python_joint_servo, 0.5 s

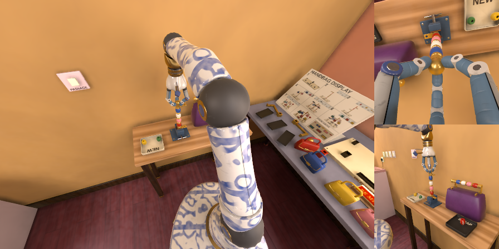R joints -28 26 -9 71 4 83 -47, 529 190 251, 1 1 -100, 41 91 1, 18, tips 0 -17 145, 15 8 145, -14 9 145. Torso joints 454. Camera 18 150 675, 66 -1 -76, -1 -100 0
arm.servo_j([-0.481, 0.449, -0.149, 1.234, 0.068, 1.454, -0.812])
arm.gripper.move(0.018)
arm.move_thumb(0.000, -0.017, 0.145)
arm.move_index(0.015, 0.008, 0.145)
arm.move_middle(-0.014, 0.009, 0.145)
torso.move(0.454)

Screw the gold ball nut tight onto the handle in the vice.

arm.servo_j([-0.554, 0.450, -0.257, 1.241, 0.114, 1.453, -0.152])
arm.gripper.move(0.003)
arm.move_thumb(0.000, 0.006, 0.132)
arm.move_index(-0.014, -0.008, 0.124)
arm.move_middle(0.013, -0.010, 0.124)
